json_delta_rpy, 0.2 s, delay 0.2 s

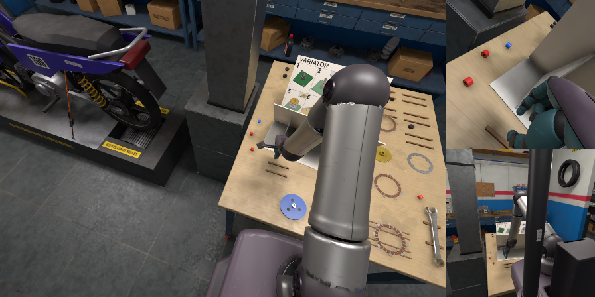R 547 128 89, -1 0 -100, 98 19 -1, 13, tips 15 27 124, 15 67 125, 6 43 74, -10 40 66, -21 39 60. Base. Camera 8 178 907, 50 18 -85, 34 -94 0

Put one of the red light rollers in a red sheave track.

{"arm": {"position": {"x": 9.6, "y": 27.1, "z": -1.9}, "rotation": {"roll": 0.1, "pitch": -0.2, "yaw": -4.3}}}
